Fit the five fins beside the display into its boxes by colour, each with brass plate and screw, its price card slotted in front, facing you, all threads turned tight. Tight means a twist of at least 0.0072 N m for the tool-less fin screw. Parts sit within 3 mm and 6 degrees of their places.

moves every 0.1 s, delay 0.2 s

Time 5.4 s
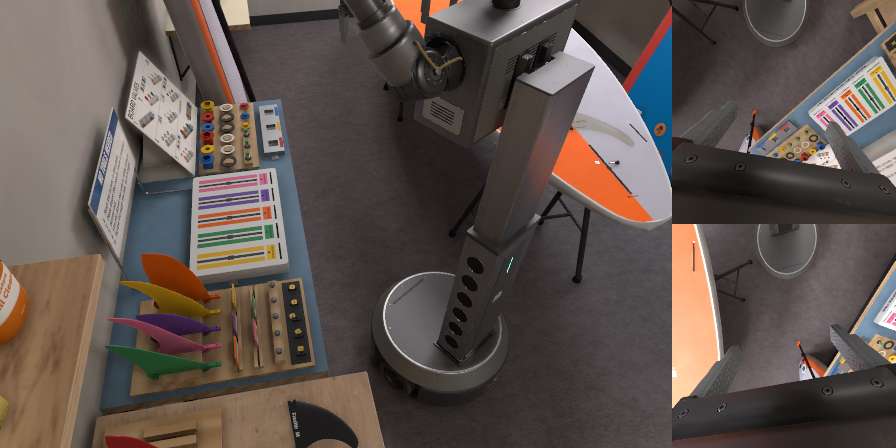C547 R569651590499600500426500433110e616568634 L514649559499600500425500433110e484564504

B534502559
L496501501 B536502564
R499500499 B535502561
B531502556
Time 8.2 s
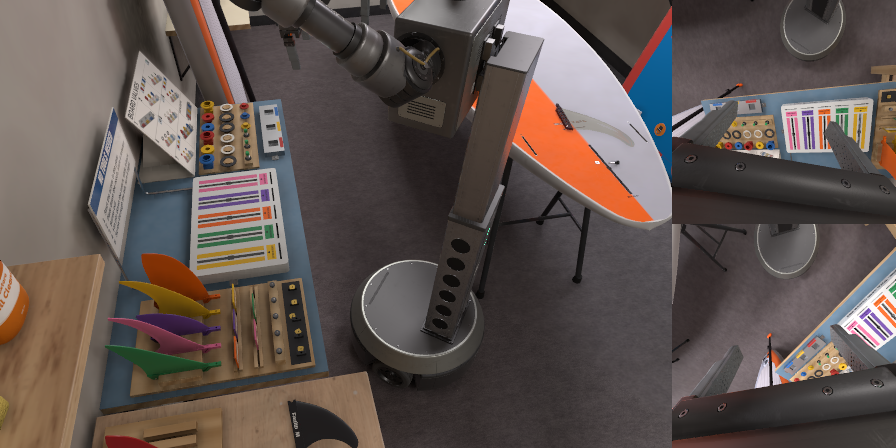C547 R525651592500600500452500412110e553568649 L474656547513597518487520403110e462577472

L459536485507459482500e483561454
L456544475505455481500e492563450
L455552464502452481500e501563447
L457558452499450480500e511561446
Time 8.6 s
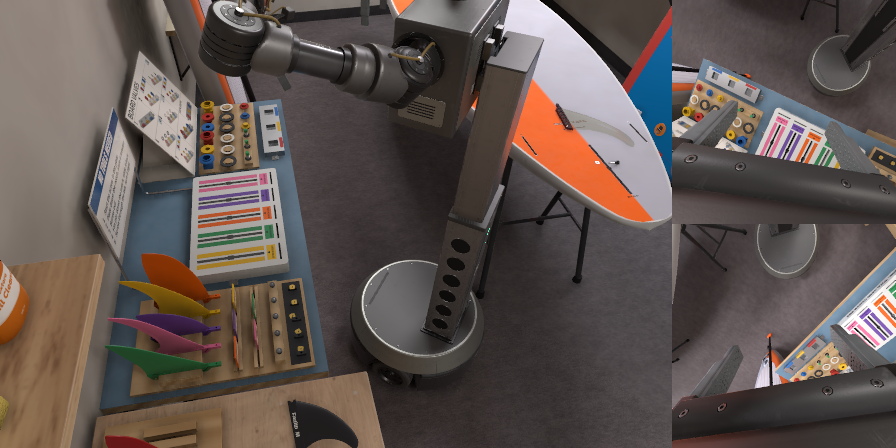C547 R525651592500600500452500412110e553568649 L458668543521590538544526414110e452600456

L461564439496448480500e521557444
L469568427494448480500e531551444
L478570416491448481500e538542446
L488569405488448483500e545532450
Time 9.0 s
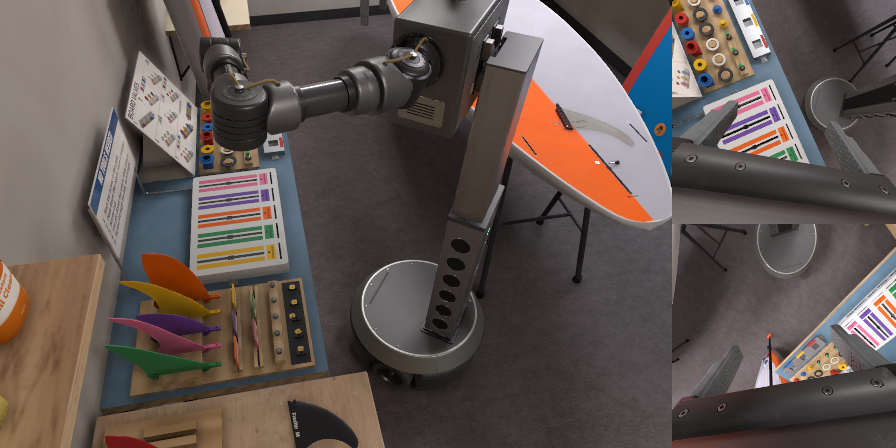C547 R525651592500600500452500412110e553568649 L441693522515586550594504465110e455625434

L499564397486450485500e550522453
L510556393485452486500
L520547392484455488500
L526536395483459490500
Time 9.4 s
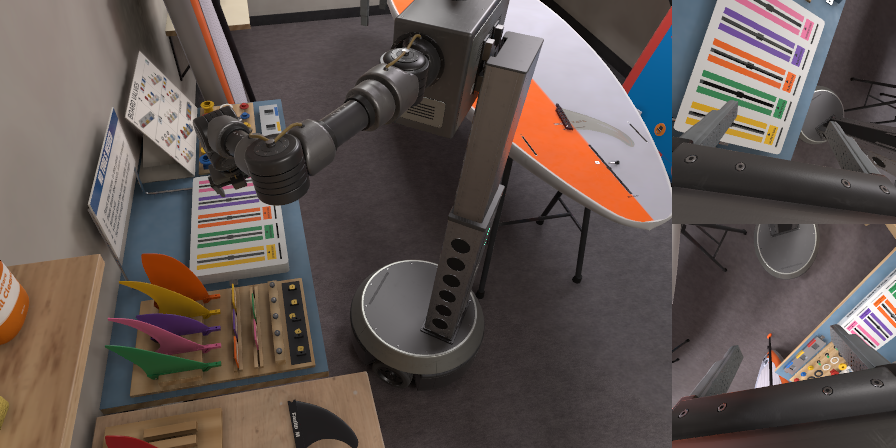C547 R525651592500600500452500412110e553568649 L437720483503591541591481537110e473639413

Re500499500 L531527402483464492500e544490477
L533518410484468493500
L533510421485473495500
L529504436487478496500
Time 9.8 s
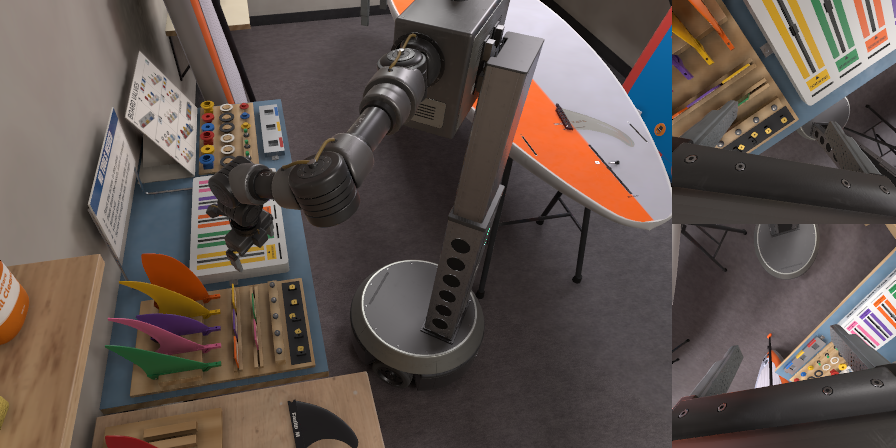C547 R525651591500600500452500412110e553568649 L448734441498598520553484583110e493639400

L524501450489483497500
L517499465492488498500e512489497
L510499480495493499500
L504499493
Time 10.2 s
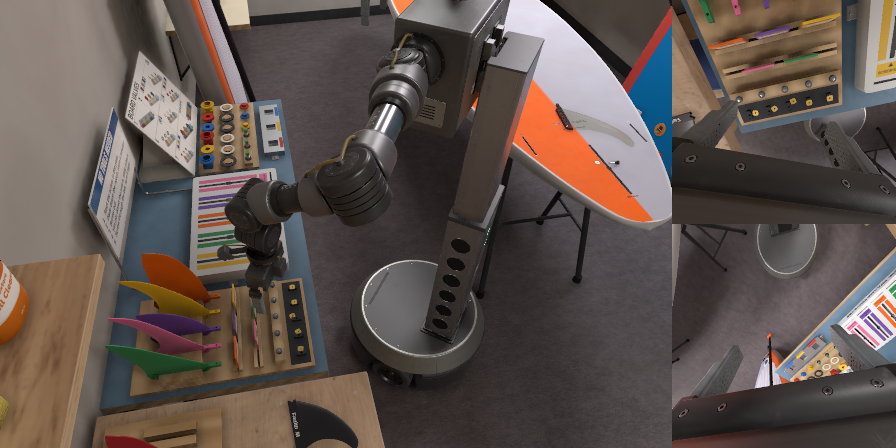C547 R525651592500600500452500412110e553568649 L459736416500600503525497597110e505634395

hold
hold
hold
L500500500
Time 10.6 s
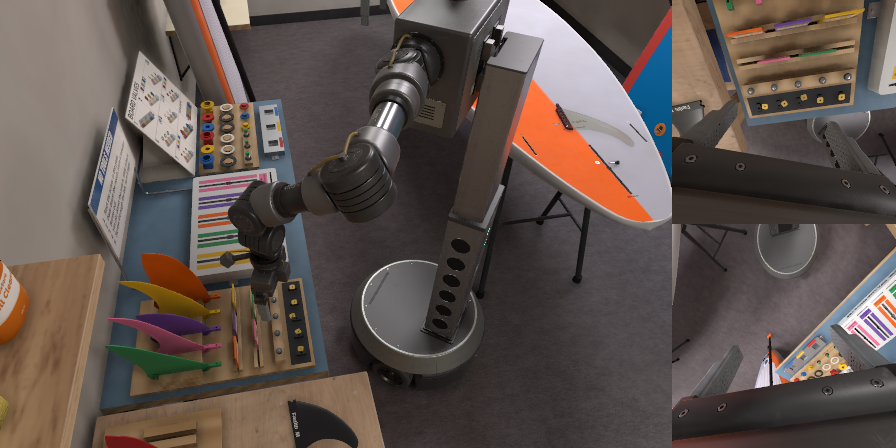C547 R525651592500600500452500412110e554568649 L460736413500600500521500598110e507631395

L500505501500500500460
L499513504500500500460
L497526508500501500460
L495540512500501500460
L494546513500500500460
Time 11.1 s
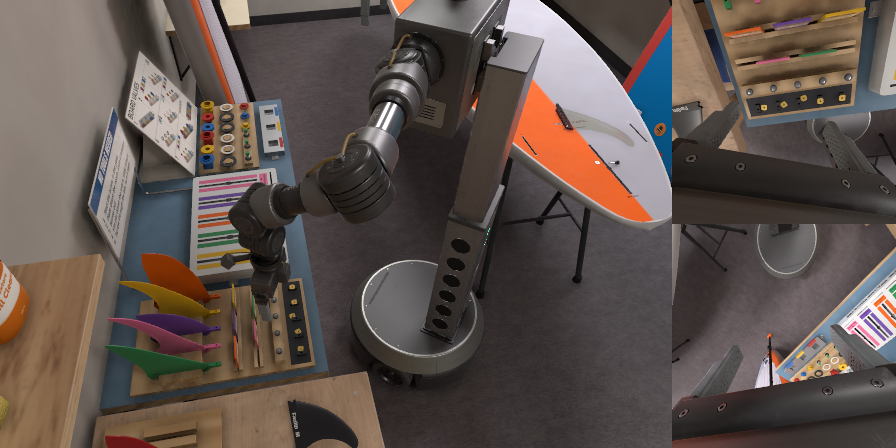C547 R525651592500600500452500412110e554568649 L460738413500600500521500598097e506632395

L494545512500500501461
L496535509
L498523507
L499512504
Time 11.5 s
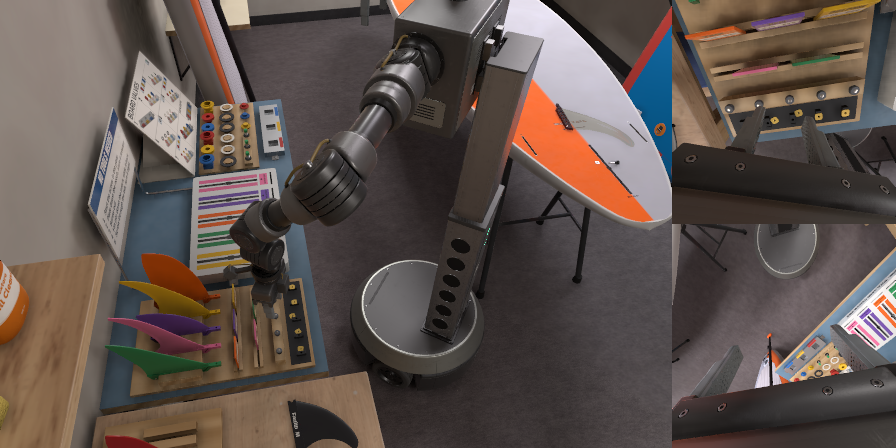C547 R525651592500600500452500412110e554568649 L458755418500600500522500598040e494638400

hold
hold
hold
hold
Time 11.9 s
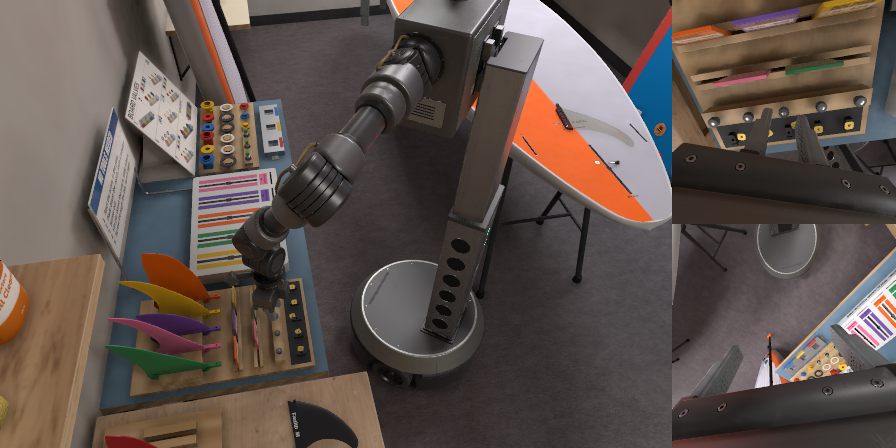C547 R525651592500600500452500412110e554568649 L457762420500600500522500597030e489642402

L500507501
L501513501
L501514500
L500512500
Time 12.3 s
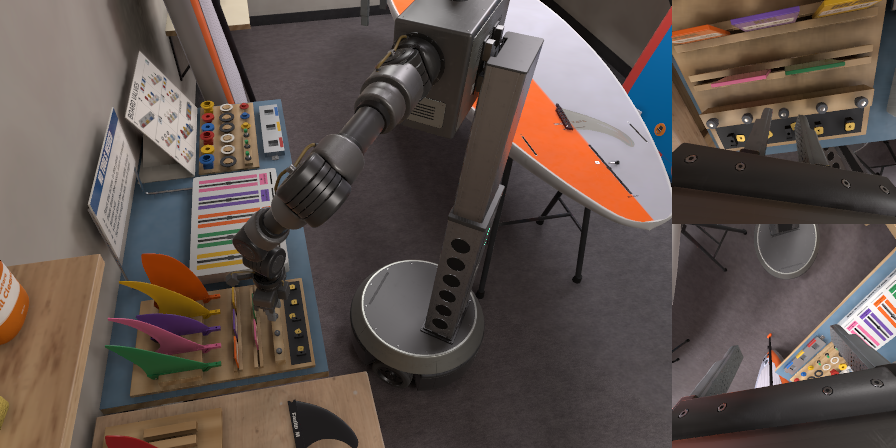C547 R525651592500600500452500412110e554568649 L457764420500600500522500597030e488642403

L500507500
hold
hold
hold
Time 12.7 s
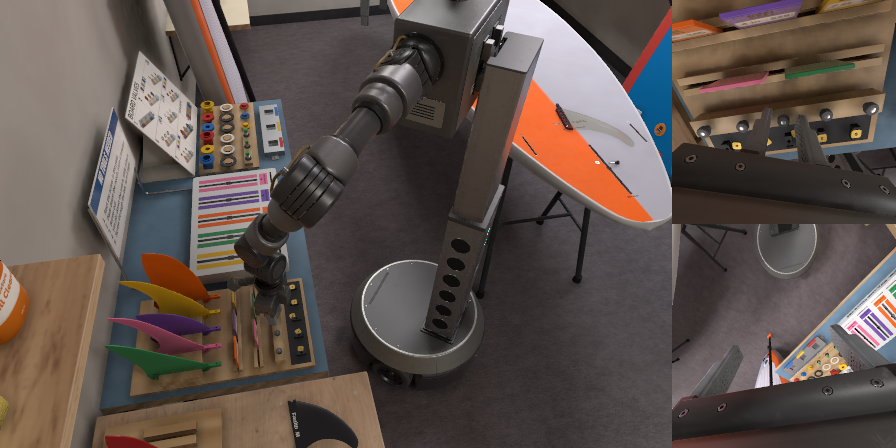C547 R525651592500600500452500412110e554568649 L457768420500600500522500597030e485644405

hold
L500500500500500500470
hold
hold
hold
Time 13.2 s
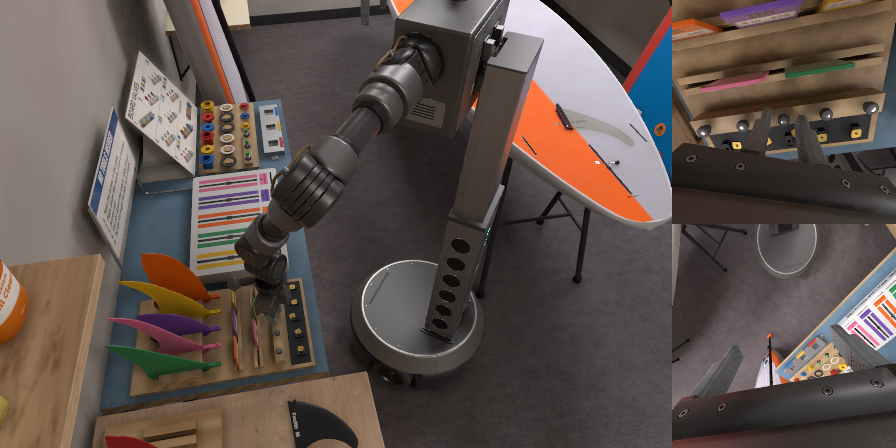C547 R525651592500600500452500412110e554568649 L457768420499600500522500597026e485644404

hold
hold
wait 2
L500488500
L501477502
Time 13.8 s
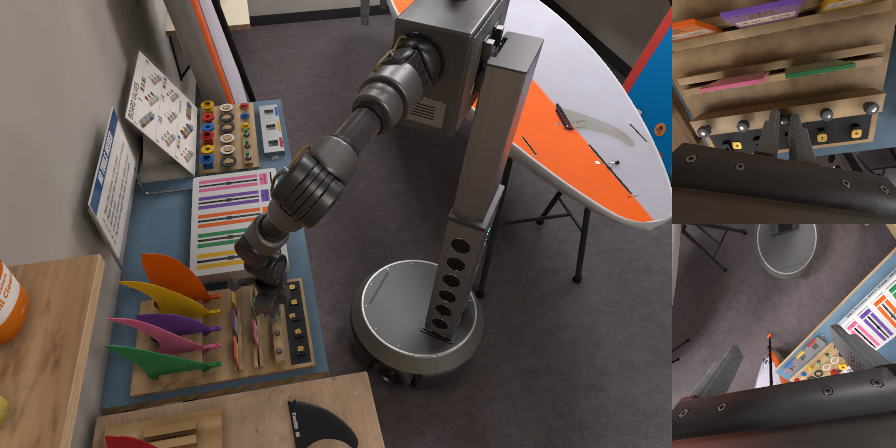C547 R525651592500600500452500412110e554568649 L457768420500600500522500597013e485644405

L504473510500499499500
L508477522
L512487538
L515497550
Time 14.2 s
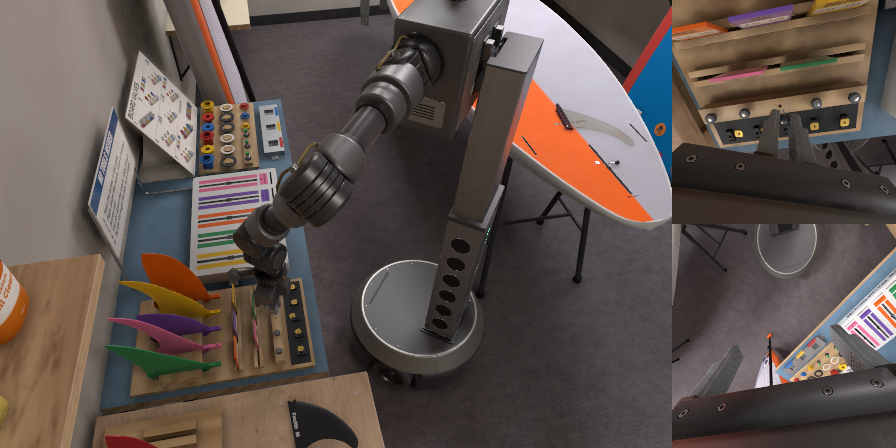C547 R525651592500600500452500412110e554568649 L458760422500600500521500598013e489641402

L516506552
L514511545
L509514530
L505515513
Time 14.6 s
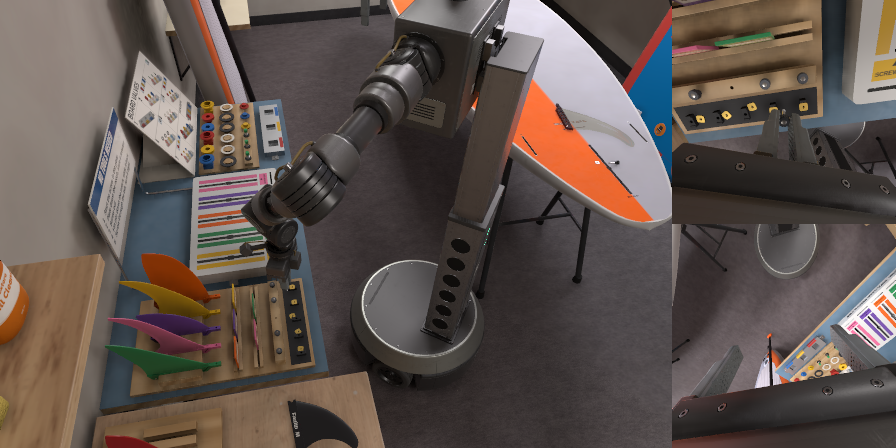C547 R525651592500600500452500412110e554568649 L464759441500600500522500598013e486643404

L502510503
hold
hold
hold
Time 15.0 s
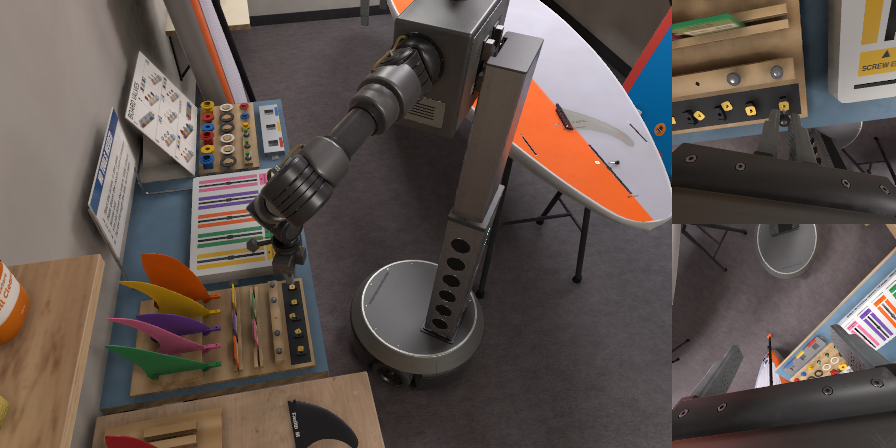C547 R525651592500600500452500412110e554568649 L466764447501600500521500598013e481647408

hold
L499503501
L499506501e494502504
L499507500e493501505
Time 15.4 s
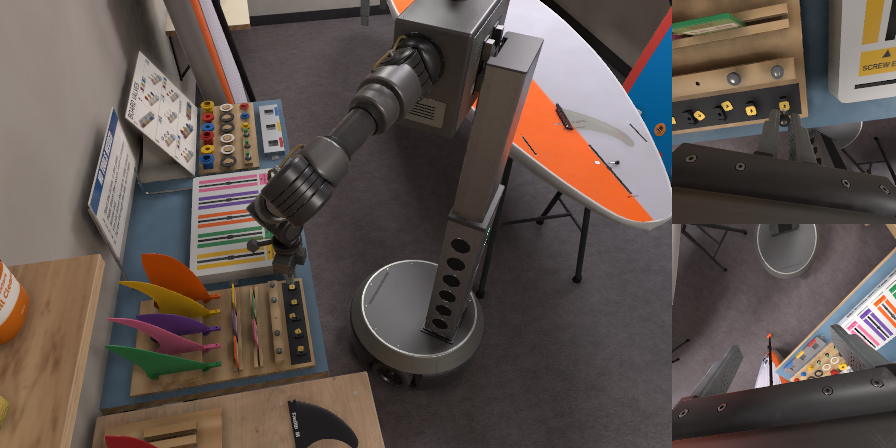C547 R525651592500600500452500412110e554568649 L466764447500600500521500598013e481647408

L498505500500504501500
L500503500500523500500
L501502501500544500500
L501501500500556500500
